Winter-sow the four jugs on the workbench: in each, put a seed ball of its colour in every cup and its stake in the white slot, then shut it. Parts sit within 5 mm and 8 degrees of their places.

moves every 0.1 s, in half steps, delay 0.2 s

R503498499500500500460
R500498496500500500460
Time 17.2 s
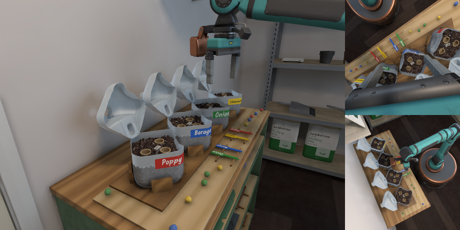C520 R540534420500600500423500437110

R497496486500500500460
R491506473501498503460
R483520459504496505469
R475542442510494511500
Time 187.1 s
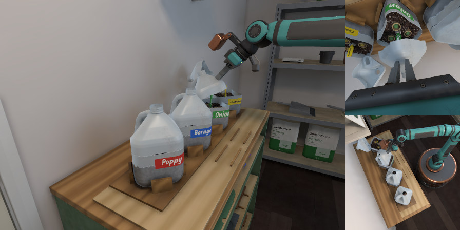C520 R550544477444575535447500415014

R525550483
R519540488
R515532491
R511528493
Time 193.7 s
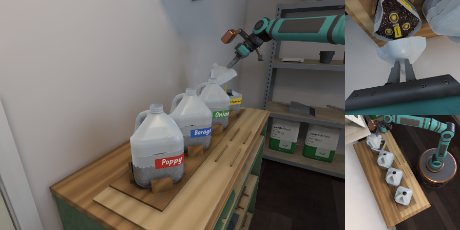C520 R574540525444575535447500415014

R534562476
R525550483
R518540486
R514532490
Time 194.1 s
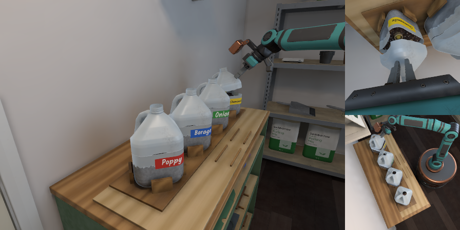C520 R583552520444575535447500415014

R510528492
R507524493
R506522494
hold
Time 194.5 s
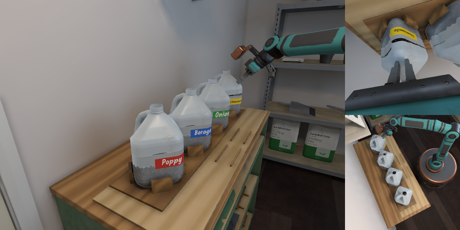C520 R585558518444575535447500415014

hold
hold
hold
hold
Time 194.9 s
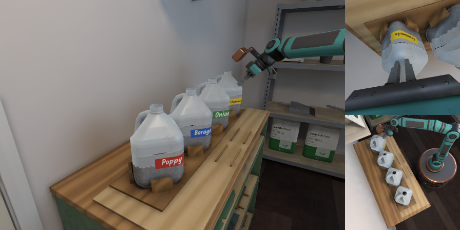C520 R586560518444575535447500415014

R507492493498498499540
R518476486498498499540
R533454478498500499540
R545430469500500500536
R554416463
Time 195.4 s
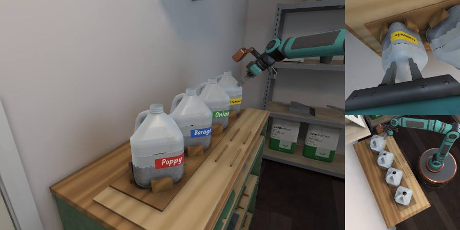C520 R587560517444575535447500415044

R560410460
R559412461
R555416464
R547428470
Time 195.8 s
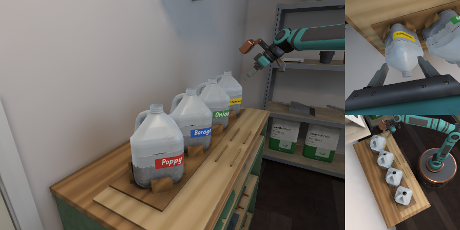C520 R594548513444575535447500415080

R537444474
R525462483
hold
hold
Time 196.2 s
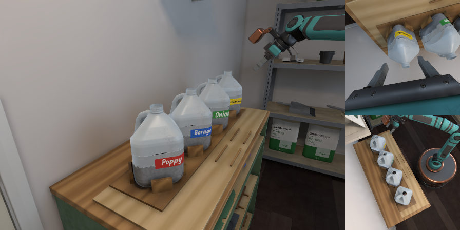C520 R602537508444575535447500415080

hold
hold
hold
hold
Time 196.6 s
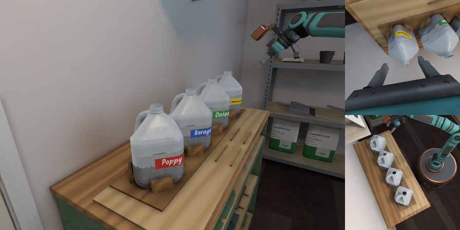C520 R604535507444575535447500415080

hold
hold
hold
hold
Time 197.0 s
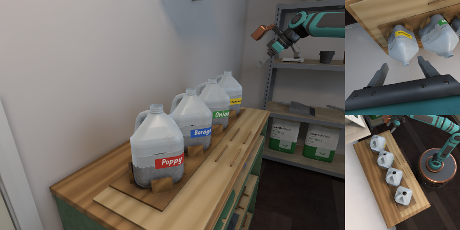C520 R604535507444575535447500415080

hold
hold
hold
hold
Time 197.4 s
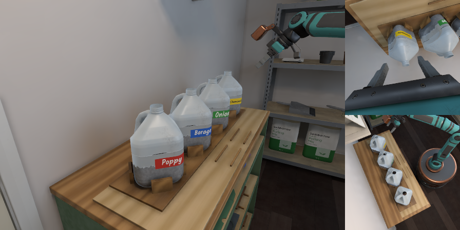C520 R604535507444575535447500415080

done
